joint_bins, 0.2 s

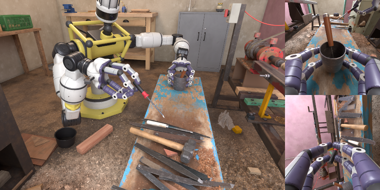R joints 61 17 8 123 -141 86 -1, 938 -383 202, 90 35 -27, -28 -4 -96, 0, tips 29 -11 234, 29 12 234, -29 21 234, -29 -21 234. L joints 114 60 -94 115 -83 21 -99, 870 150 55, 47 -78 -41, -85 -52 0, 81, tips 30 54 234, 29 -53 234, -29 -53 234, -29 54 234. Torso joints 41. Camera 1476 -883 537, -61 65 -45, 72 69 0

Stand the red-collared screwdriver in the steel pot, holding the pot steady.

141 127 110 142 115 152 155 0 128 128 128 128 128 128 128 128 128 128 128 128 128 128 128 128 128 128 128 83 128 128 128 128 128 128 128 128 128 128 128 128 128
